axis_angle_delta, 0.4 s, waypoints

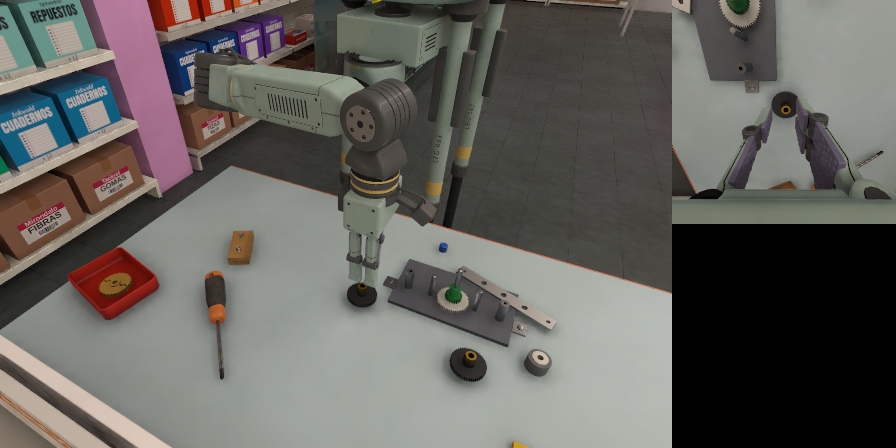R 614 231 86, 0 0 -100, 99 14 0, 30. Base. Camera 1002 440 520, -64 -45 -63, -57 82 0

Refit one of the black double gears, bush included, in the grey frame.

position: 0.4 -0.7 -4.7; rotation: -0.93 -0.31 0.19 0.3
base: 0.0 0.0 0.0
